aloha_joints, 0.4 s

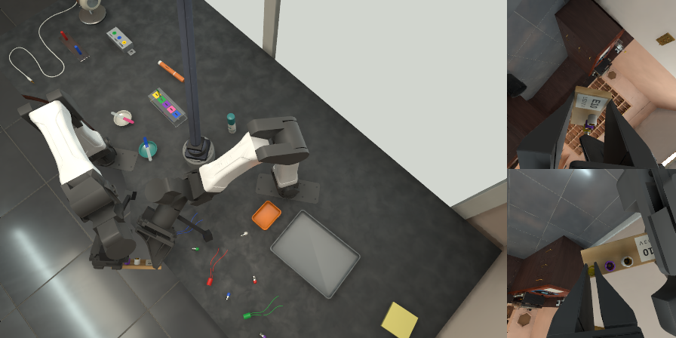R joints 43 9 82 68 115 26, 361 -97 987, 53 -8 -84, -15 97 -19, 9. L joints 63 3 132 -22 128 -47, 362 -8 940, 88 -37 -30, 43 34 84, 43. Camera 430 252 1896, -35 -6 -93, -18 98 0
[1.102, 0.049, 2.302, -0.388, 2.236, -0.825, 0.57, 0.742, 0.162, 1.424, 1.179, 2.004, 0.447, 0.12]

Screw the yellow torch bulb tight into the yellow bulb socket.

[1.102, 0.049, 2.302, -0.388, 2.237, -0.825, 0.51, 0.543, -0.093, 1.755, 0.857, 1.643, 0.774, 0.08]
